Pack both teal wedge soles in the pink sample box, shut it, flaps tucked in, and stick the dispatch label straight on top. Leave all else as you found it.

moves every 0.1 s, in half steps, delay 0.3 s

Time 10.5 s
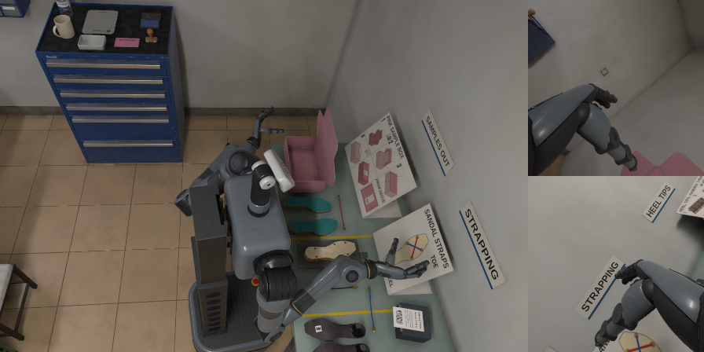C555 R654795389571490570570496428096t517487622i529606624m506607625r482607621e538853341 L543821557591486539541518411096t517513622i529394623m506393625r482393621e457830448

hold
R500494500 L500494500
R500480500e500482500 L500480500e500482500
R500464500e500464500 L500464500e500464500
R500454500e502456501 L500454500e500456500
R500452500e505458498 L500452500e500458500
R500454500e503458499 L500454500e500458500
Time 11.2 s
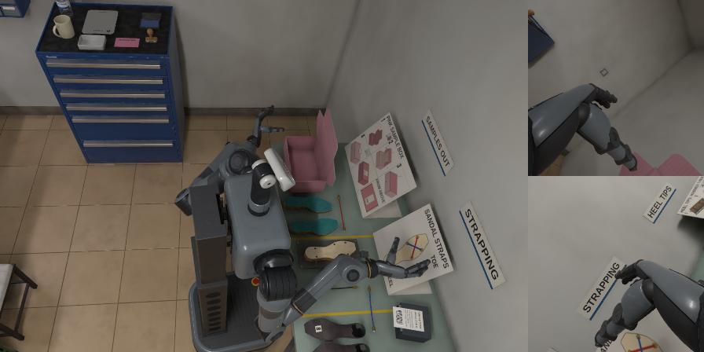C555 R654792389571490570570496428096t517487622i529606624m506607625r482607621e539852340 L543818557591486539541518411096t517513622i529394623m506393625r482393621e457828448

R500464500e495458502 L500464500e500458500
R500480500e488468501 L500480500e500468500
hold
hold
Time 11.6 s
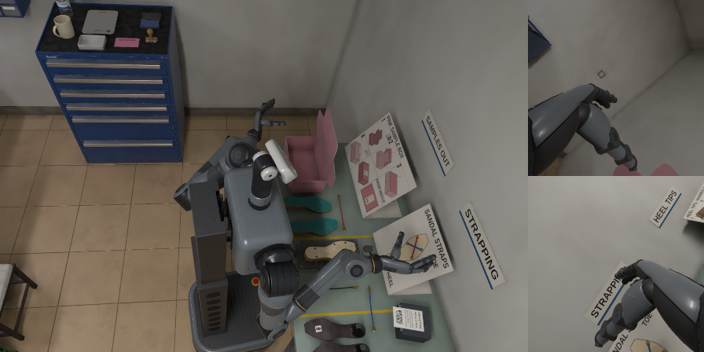C555 R654781389571490570570496428096t517487622i529606624m506607625r482607621e539840340 L543807557591486539541518411096t517513622i529394623m506393625r482393621e457816448

hold
hold
hold
B499500502
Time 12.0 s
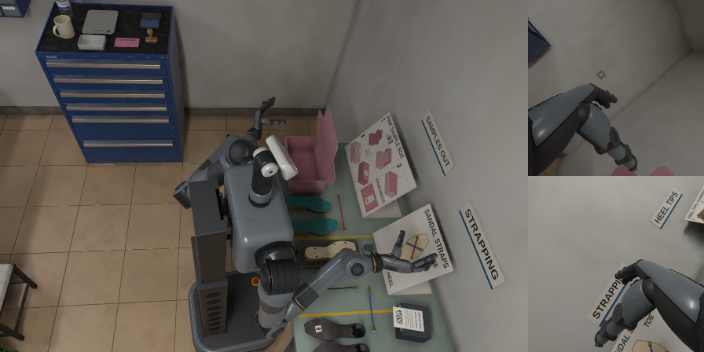C555 R654781389571490570570496428096t517487622i529606624m506607625r482607621e538838341 L543806557591486539541518411096t517513622i529394623m506393625r482393621e457815448

B497500508
B493500518
B490500527
L494500499 B487500535
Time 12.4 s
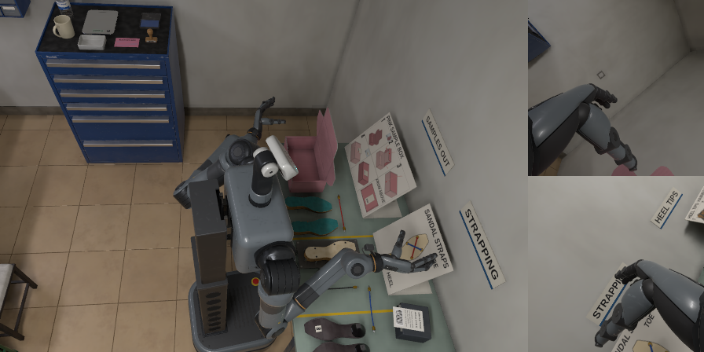C555 R653781390571490570570496429096t517487622i529606623m506607625r482607621e538838341 L542806558591486540542518411096t517513622i529394623m506393625r482393621e457815448

R496498503 B484499542
B480499549
L497498501 B478499555
B476499560
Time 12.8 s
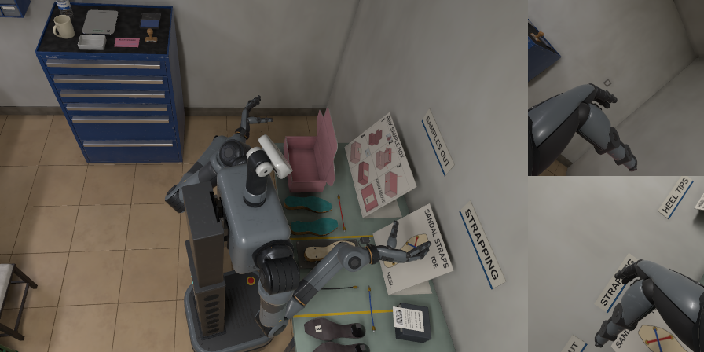C555 R650780400564490576576496435096t517487622i529606623m506607625r482607621e539838342 L524806559587486547549518415096t517513622i529394623m506393625r482393621e450815443

B474498567
L498500499 B472498572
B471498574
B469498577
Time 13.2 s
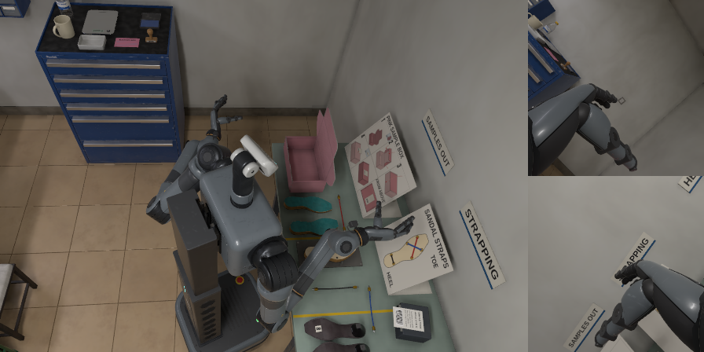C555 R638780422550490586586496449096t517487622i529606623m506607625r482607621e540838345 L488806556578486562563518425096t517513622i529394623m506393625r482393621e435814431

R499500499 B468497580
B468497581
B468497581
B468497579
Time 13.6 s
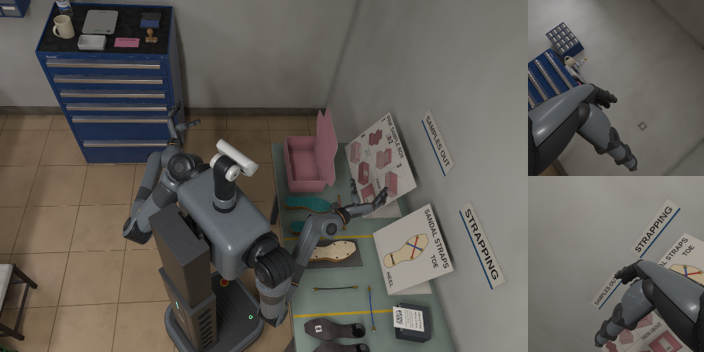C555 R615780451526490596596496474096t517487622i529606623m506607625r482607621e540838351 L434806540559486580581518444096t517513622i529394623m506393625r482393621e415814402

R502500499 B468497578
B469498575
B471498573
B472498570
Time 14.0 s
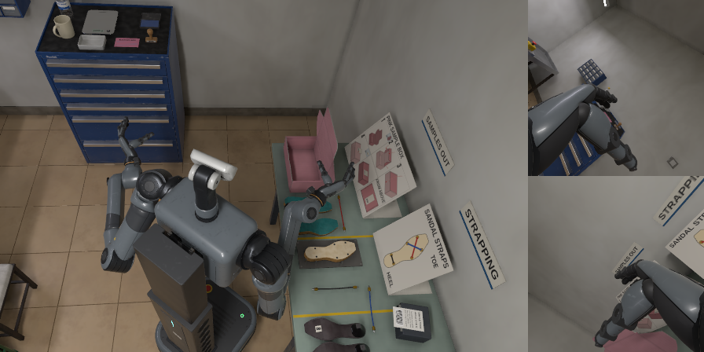C555 R590780469504490599600496495096t517487622i529606623m506607625r482607621e539838354 L394807516540486591591518463096t517513622i529394623m506393625r482393621e407814381

B474498567
B476498560
R502500500 B478498554
B481498546
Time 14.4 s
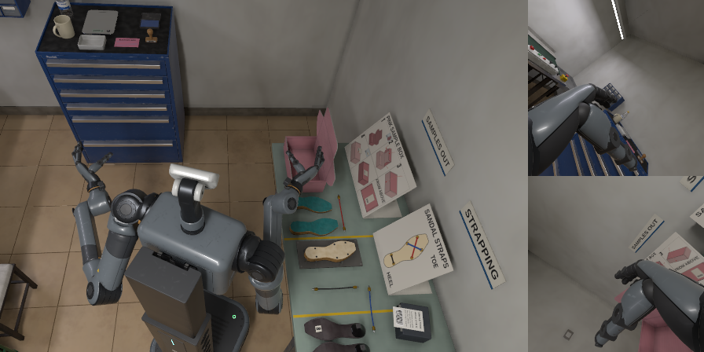C555 R561780481482490598598496518096t517487622i529606623m506607625r482607621e537838358 L360806484519486597597518484096t517513622i529394623m506393625r482393621e402814355

R504500500 B484499539
L504500504 B487499532
B490499525
B494499517
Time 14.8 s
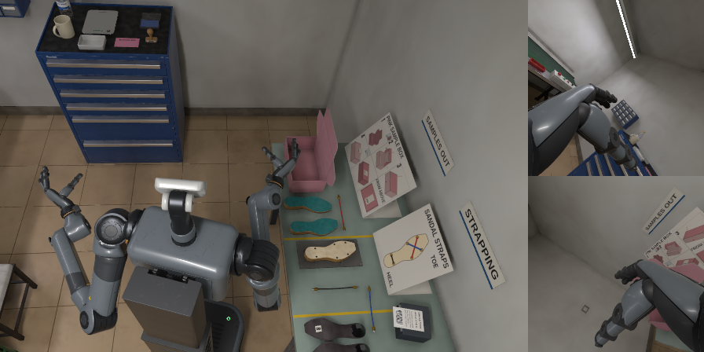C555 R540780485467490594594496533096t517487622i529606623m506607625r482607621e535838361 L340806456503486599598518500096t517513622i529394623m506393625r482393621e403814334

R502502500 B497499509
L502500504 B502499505
R502500502 B508499507
B516499512
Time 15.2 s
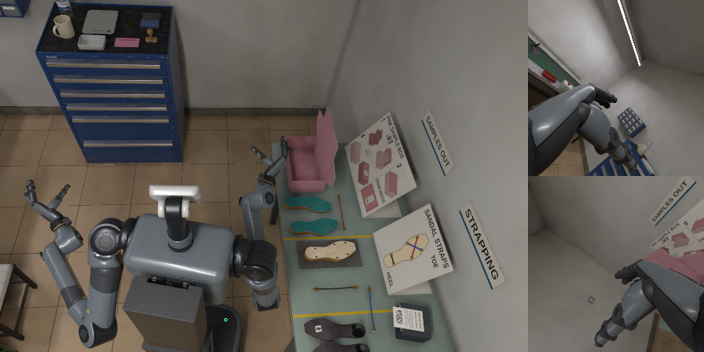C555 R531780486461490591592496539096t517487622i529606623m506607625r482607621e534838362 L334806444496486599598518506096t517513622i529394623m506393625r482393621e405814325

B524500519
B532500526
L498502504 B538501532
R497502506 B544501535
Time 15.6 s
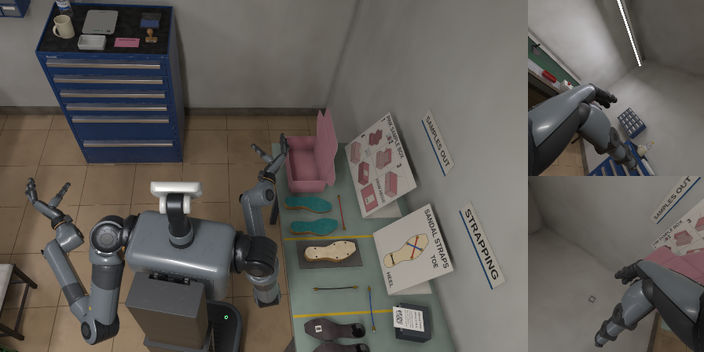C555 R531780491460490591592496540096t517487622i529606623m506607625r482607621e535838365 L334806447495486599598518507096t517513622i529394623m506393625r482393621e405815328

B550502539
L500500502 B555502541
B561503544
B565504545
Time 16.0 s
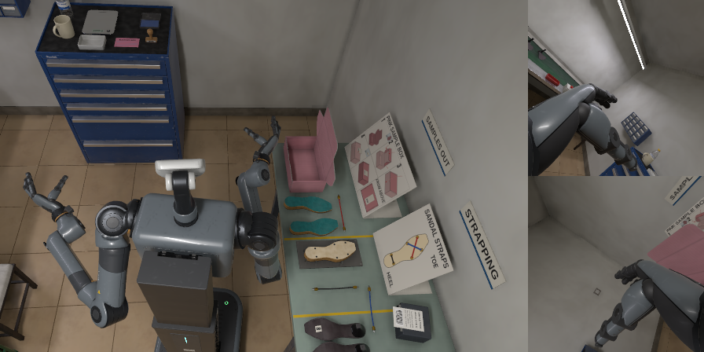C555 R521780513453490588588496547096t517487622i529606623m506607625r482607621e536838386 L329806454488486598597518515096t517513622i529394623m506393625r482393621e409814340

B567504546
B569504544
B570504544
B571504545
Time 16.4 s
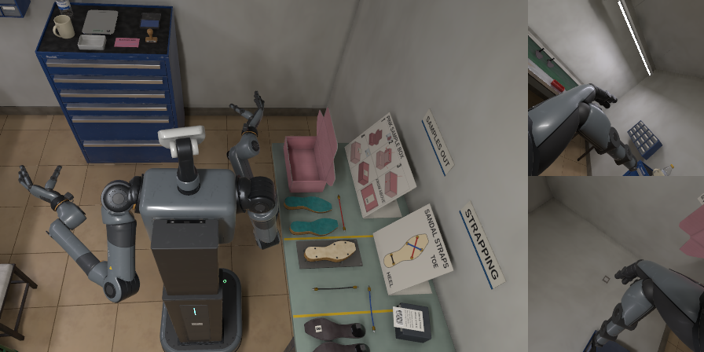C555 R501780551441490580580496559096t517487622i529606623m506607625r482607621e533838431 L319806465474486595594518529096t517513622i529394623m506393625r482393621e415814365

B570504543
B569504541
B565504539
B563504537
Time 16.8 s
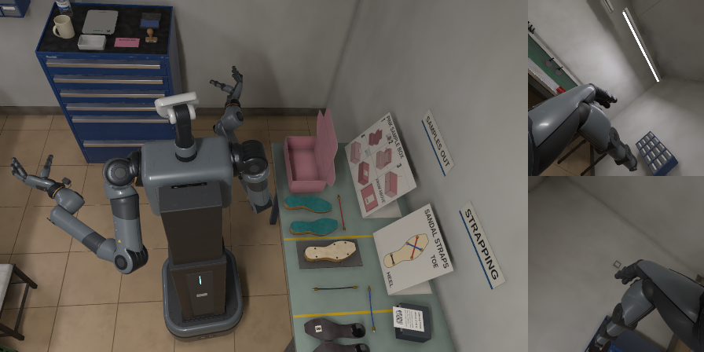C555 R480780581431490572573496569096t517487622i529606623m506607625r482607621e527838460 L309806473462486592590518540096t517513622i529394623m506393625r482393621e417814383

B559503534
B554503529
B549502527
B542502523
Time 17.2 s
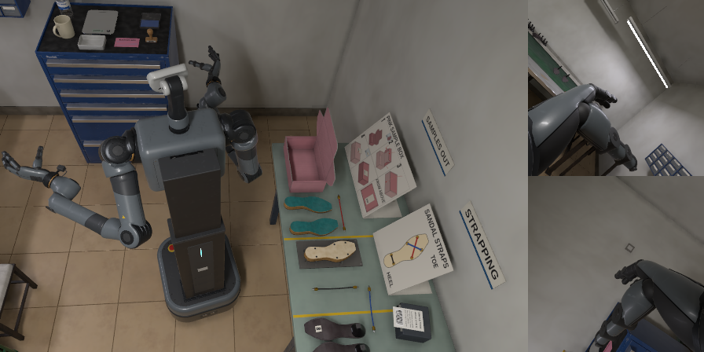C555 R453780610423490563563496577096t517487622i529606623m506607625r482607621e515838497 L298806481451486586584518551096t517513622i529394623m506393625r482393621e416814405

R503498495 B535502520
B528502516
L501500498 B521501510
B514501504
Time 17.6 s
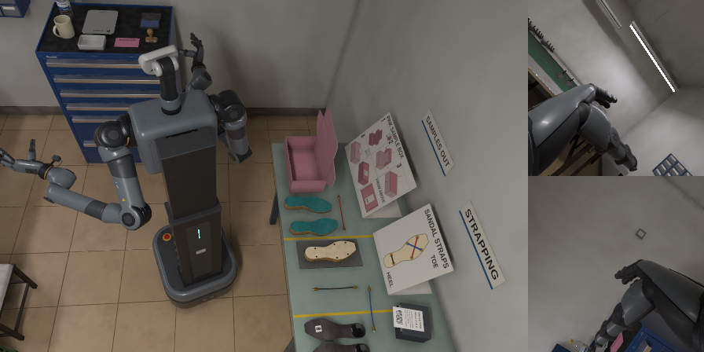C555 R430781630417490555556496583096t517487622i529606623m506607625r482607621e501838527 L288806487443486581579518559096t517513622i529394623m506393625r482393621e413814425

hold
B500501498
B499501494
B500501489
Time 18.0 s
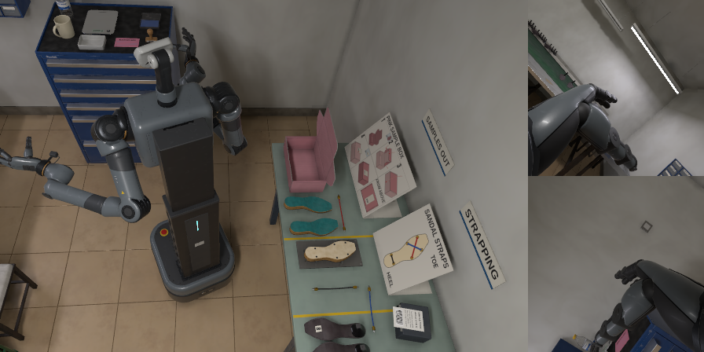C555 R425781636416490553554496584096t517487622i529606623m506607625r482607621e498838534 L285807490441486580578518560096t517513622i529394623m506393625r482393621e411815430

B500501482
B500501475
R503500502 L500498503 B500501469
L502498501 B500501464
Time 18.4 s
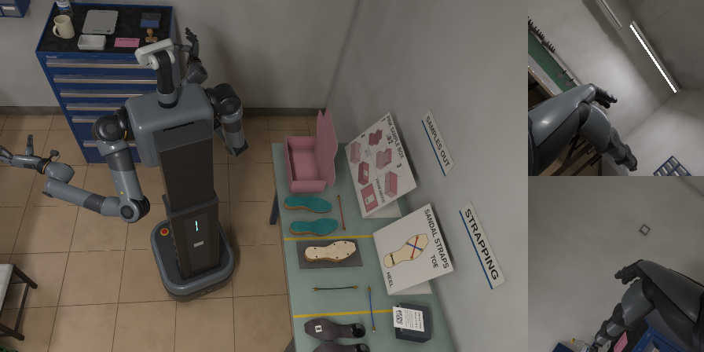C555 R429780635418490556556496583096t517487622i529606623m506607625r482607621e499838532 L286806493444486581579518558096t517513622i529394623m506393625r482393621e410815431

B500501459
B500501453
B500501448
B500501444
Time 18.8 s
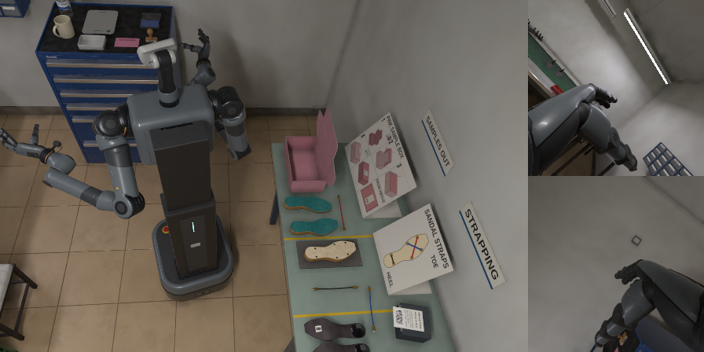C555 R447780636425490565566496575096t517487622i529606623m506607625r482607621e504838525 L287806512453486587586518548096t517513622i529394623m506393625r482393621e403815436

R503500499 L502498501 B501501440
B501501436
B500501431
B500501428
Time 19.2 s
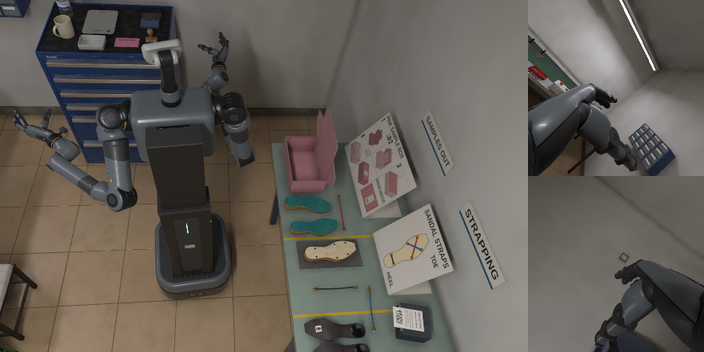C555 R468780634435490575576496565096t517487622i529606623m506607625r482607621e508838517 L292806534467486593592518536096t517513622i529394623m506393625r482393621e397815441

L500500500 B500501426
B501501423
B501501421
B501501419
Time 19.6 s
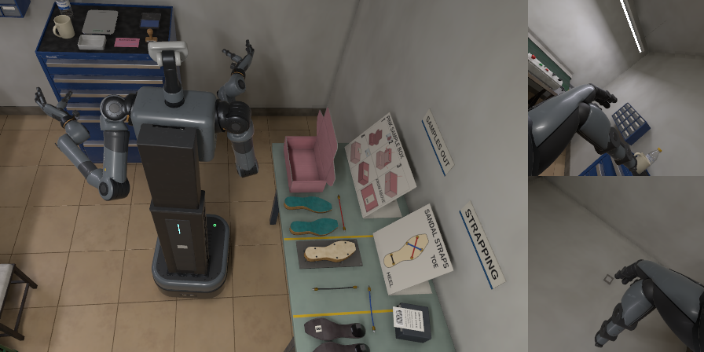C555 R502780623455490589589496545096t517487622i529606623m506607625r482607621e513838499 L307806569490486599597518513096t517513622i529394623m506393625r482393621e386815455

B500502416
B500502415
L502500498 B501502415
B501502416
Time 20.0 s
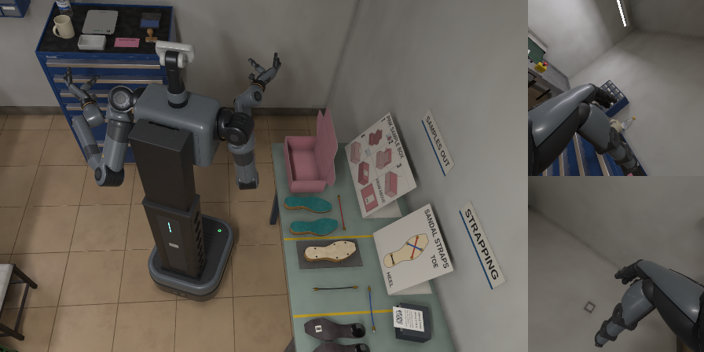C555 R529780608475490596597496525096t517487622i529606623m506607625r482607621e514838486 L328806596511486598598518491096t517513622i529394623m506393625r482393621e380815466

B501502414
B501502415
B501502416
B500502417
